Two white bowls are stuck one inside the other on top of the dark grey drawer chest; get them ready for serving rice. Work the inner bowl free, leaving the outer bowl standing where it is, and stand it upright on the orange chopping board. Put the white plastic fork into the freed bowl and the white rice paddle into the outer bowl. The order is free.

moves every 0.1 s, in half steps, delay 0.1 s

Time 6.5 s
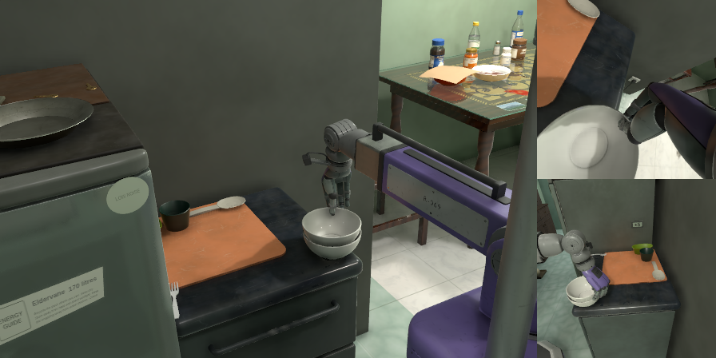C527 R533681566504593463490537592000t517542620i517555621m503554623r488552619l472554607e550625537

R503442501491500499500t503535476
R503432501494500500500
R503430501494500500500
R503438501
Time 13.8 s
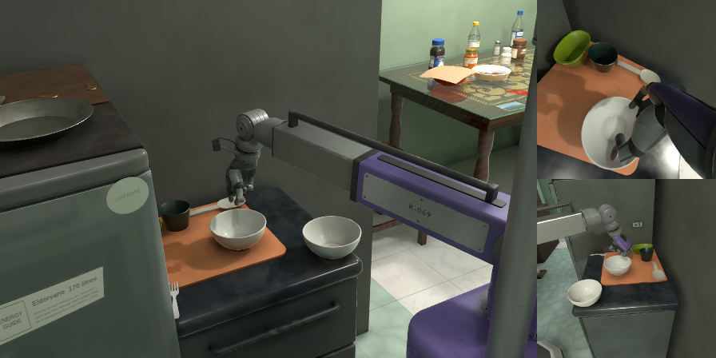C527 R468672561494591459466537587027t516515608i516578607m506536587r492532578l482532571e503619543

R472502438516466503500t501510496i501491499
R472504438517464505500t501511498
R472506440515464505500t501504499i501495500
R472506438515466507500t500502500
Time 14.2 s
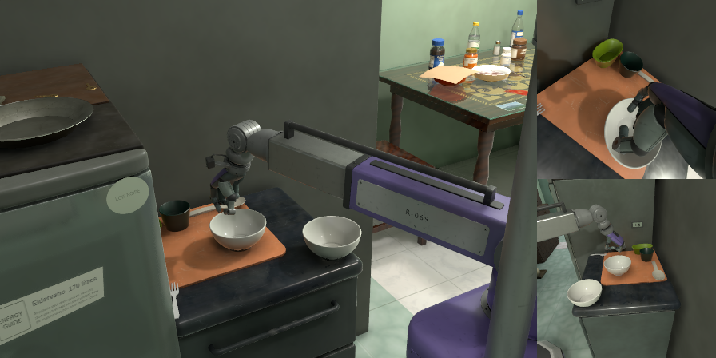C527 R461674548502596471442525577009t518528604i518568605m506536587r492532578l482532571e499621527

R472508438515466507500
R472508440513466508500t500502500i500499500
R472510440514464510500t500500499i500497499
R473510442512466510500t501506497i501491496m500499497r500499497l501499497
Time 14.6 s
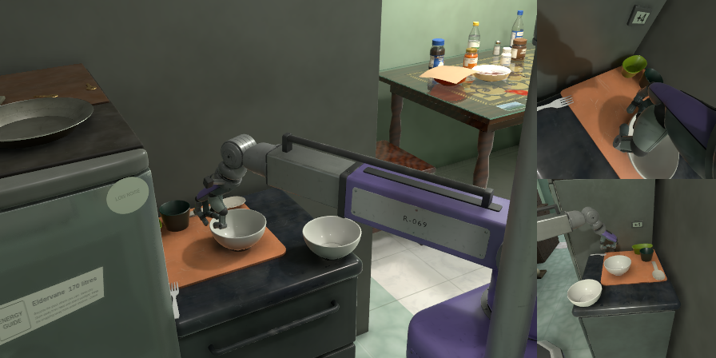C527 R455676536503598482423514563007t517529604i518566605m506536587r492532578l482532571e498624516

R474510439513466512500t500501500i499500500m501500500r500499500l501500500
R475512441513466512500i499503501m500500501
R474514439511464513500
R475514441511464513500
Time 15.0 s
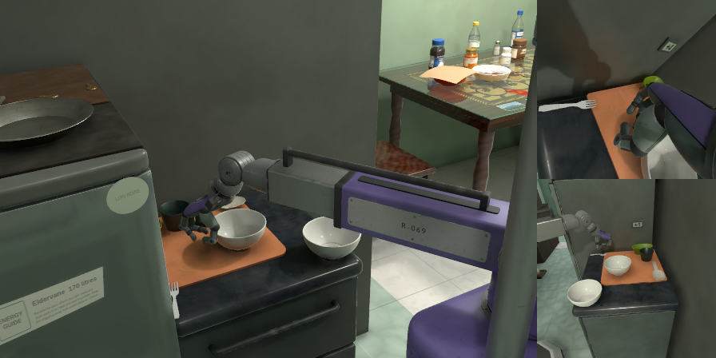C527 R449679525499600491411503545005t517530604i518565605m506536587r492531578l482532570e498628509

R475514441511466513500
R475514441511466513500
R474518444509466514500
R476526445509466514500
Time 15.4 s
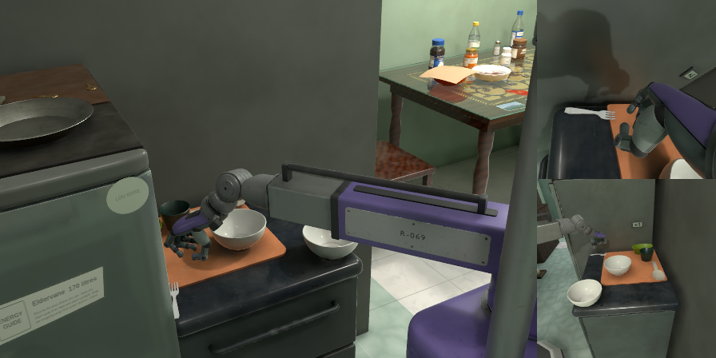C527 R443682513492600498403493521006t517530604i518566605m506536587r492531578l482532570e498633501

R483536457508474510500
R491538476504486505500
R497530492501494502500
hold
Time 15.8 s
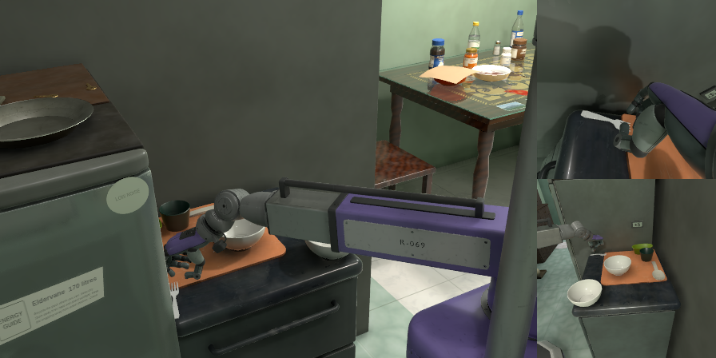C527 R440689506487599501401487505006t517530604i518566605m506536587r492531578l482532570e497640496

hold
hold
R494512496
R487526494
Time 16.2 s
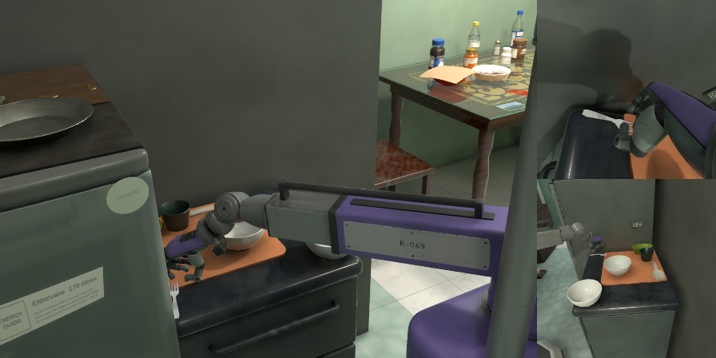C527 R439690506486599501401486505006t517530604i518566605m506536587r492531578l482532570e497642497

R482538492
R484540491
R489540493
R497534499
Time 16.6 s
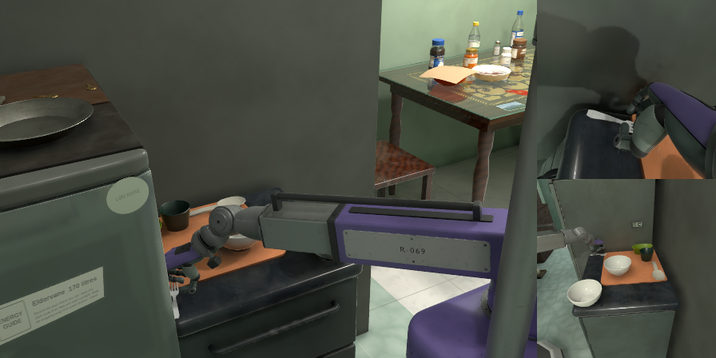C527 R435700504487599501401487505006t517530604i518566605m506536587r492531578l482532570e493650496

R503526501
R504518499
R502508499
hold
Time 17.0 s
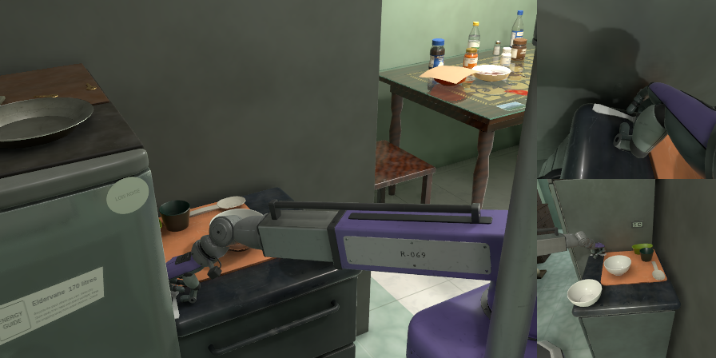C527 R436704504486599501401486505006t517530604i518566605m506536587r492531578l482532570e493653496

hold
Rt500503500i501497499
Rt500505500i501495499
hold
Ri500496499
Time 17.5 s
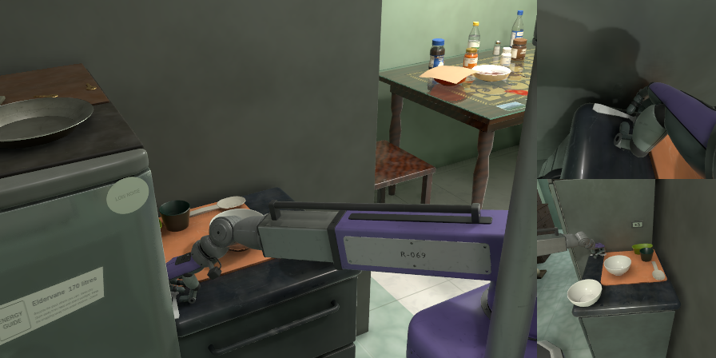C527 R435704504486599501401486505001t517533604i519562604m506536587r492531578l482532570e493653496

Rt500502500i500496499
Rt500502500i500496499
Rt500502500i501496499
Rt500503500i501496499
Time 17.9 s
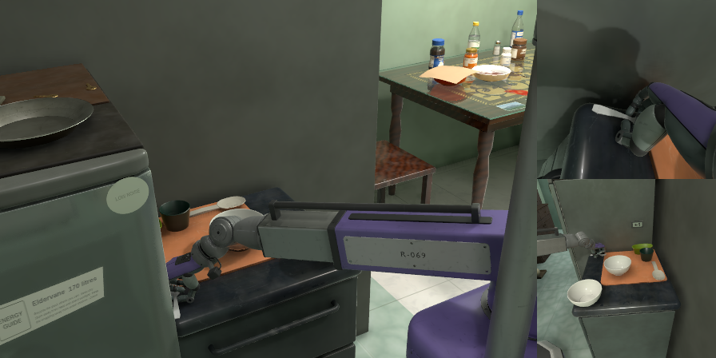C527 R435704504486599501401486505000t517536604i519558603m506536587r492531578l482532570e493653496

Rt500504500i500498500
Rt500501499m500500499r499500499
Rt500502497i500497498m500499496r500499496l501499497
Rt501502497m500498496
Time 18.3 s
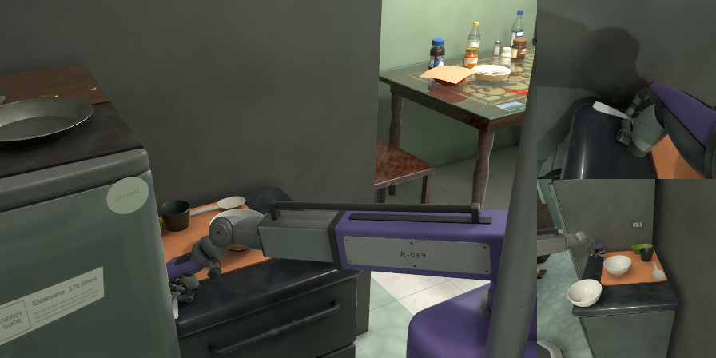C527 R435704504486599501401486505000t517538605i519556604m506536587r492531578l482532570e493653496

R502494499t501504498i501496498m500498496r500499496l502499496
R502486499m500498496r500499496l502499496
R503480501m500498496r500499496
R505476502m500499496r500499496l501499496
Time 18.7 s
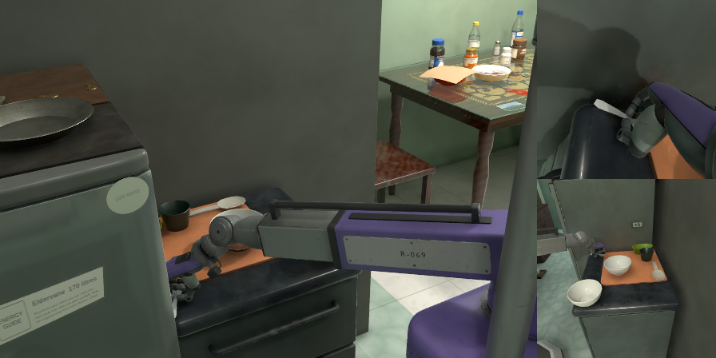C527 R435703504486599501401486505000t518538604i520555603m506534581r492530574l483530565e493652496

R508472504m501499496r500499496l501500497
R511468502m501499496r500499496
R512462504
R512458504m500500497r500500497l500501499
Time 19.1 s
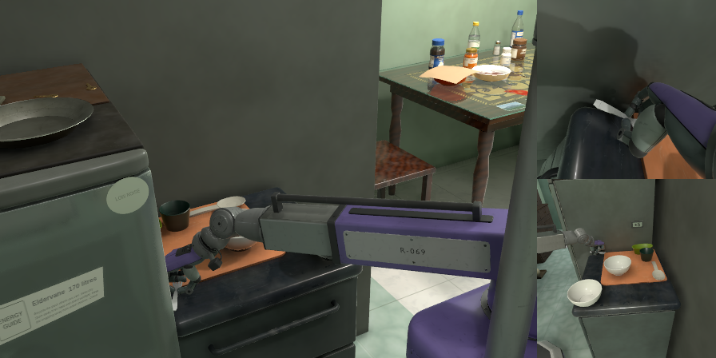C527 R437697505486599501401486505000t518538604i520555603m507532576r492528570l484530561e494646496

R510464505
hold
Rm500500498r500500497l501500499
hold
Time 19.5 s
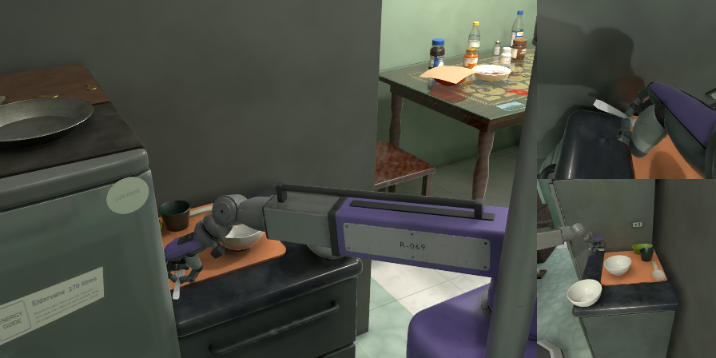C527 R438691505486599501401486505000t518538604i520555603m507532574r492529568l483531560e495643496

hold
R512490515498506501500
R522482531497512499500
R533474552495522498500
R541468568492530496500
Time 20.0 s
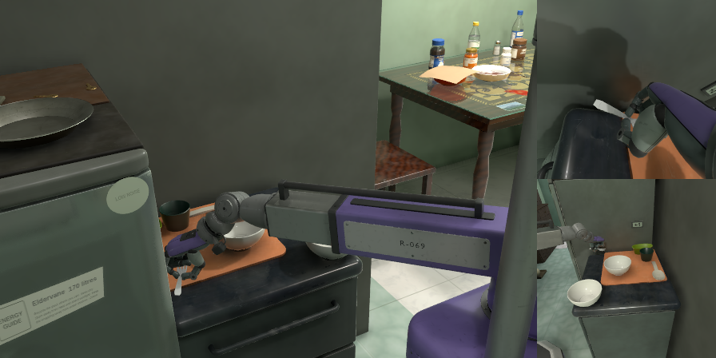C527 R440690509487599500401487509000t518538604i520555603m507532573r492528567l483531559e497641498

R548462581492534494500
R549462584492536494500
R549466584490536497500
R552470586490536497500
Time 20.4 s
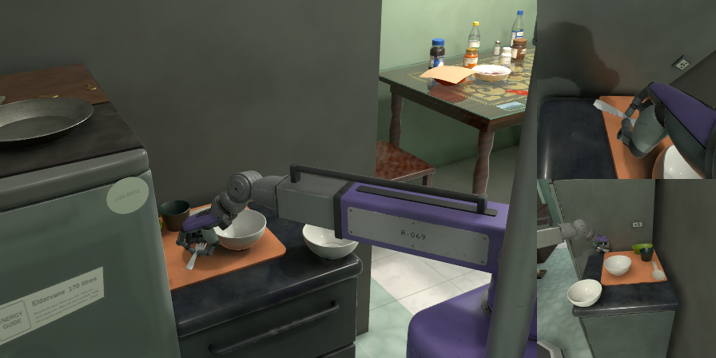C527 R449683524489599497406491532000t518538604i520555603m507532572r492528567l483531559e503635507

R551476584490536497500
R551480584492536496500
R552486586490536497500
R551492584491534499500
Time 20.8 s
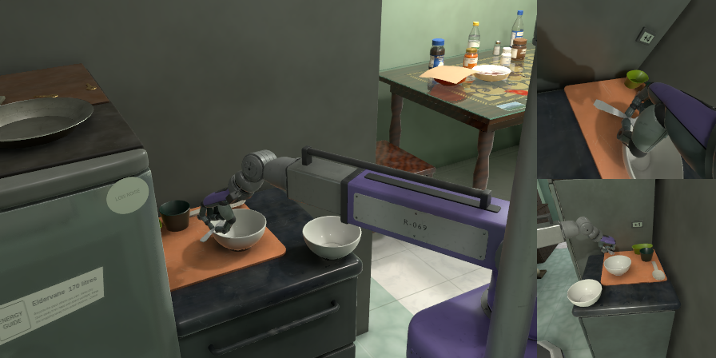C527 R459678541490599492417496555000t518538604i520555603m507532572r492528567l483531559e510630517

R547504577491532499500
R543520567493530498500
R528540543497520499500
R514554521
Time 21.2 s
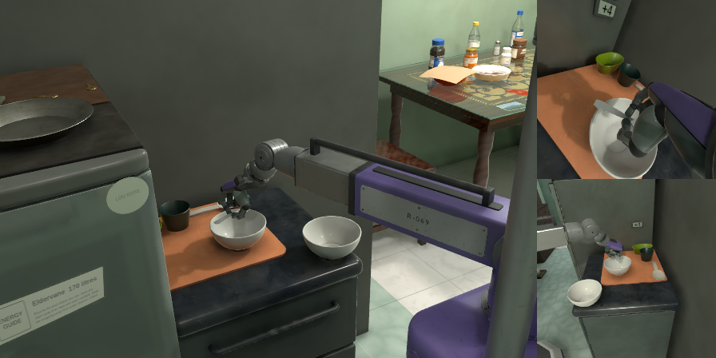C527 R469681558488598488433501574000t518538604i520555603m507532572r492528567l483531559e515632529

R504554505500502500500
R502548499
R503536497
R504526499
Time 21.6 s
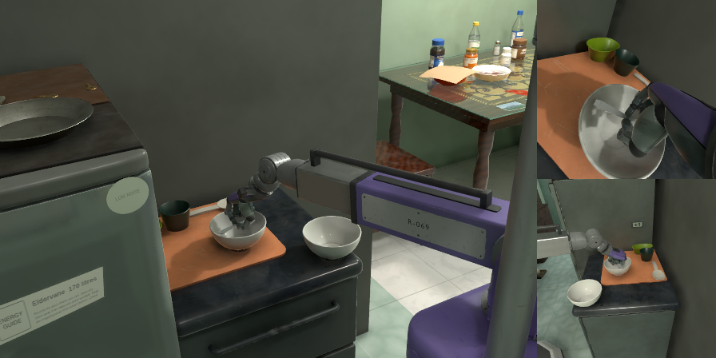C527 R470692559488598487435502576000t518538604i520555603m507532572r492528567l483531559e515641530

R502512499
Rt500502499
R502498499t500501500i500499500r500500499
Rt500499500i500501500r500500501
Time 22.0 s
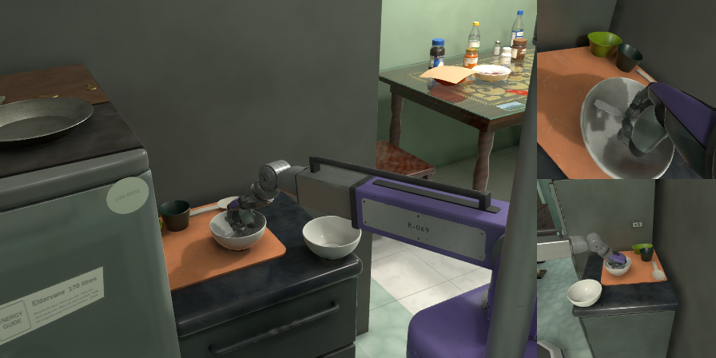C527 R470694559488598488434501576000t518538604i520555603m507532572r492528567l483531559e515643530

Rr499500500
Rt500499499i500501500r500500499
Rt500499500i500501500r500500499
Rt500496500i499503501
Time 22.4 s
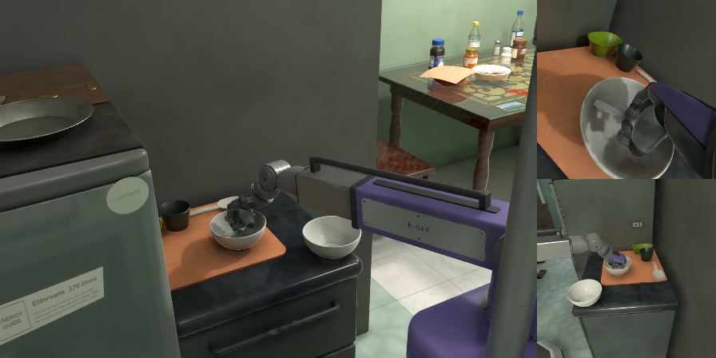C527 R470694559488598488434501576000t518537604i520557603m507532572r492528567l484531559e515643530

Rt500493501i499508501m500501504r500500503l500500502
Rt500493500i499508501m499502509l500499505
Rt500497500m499502510r499503506l499501508
Rm499503508r499502507l499501506
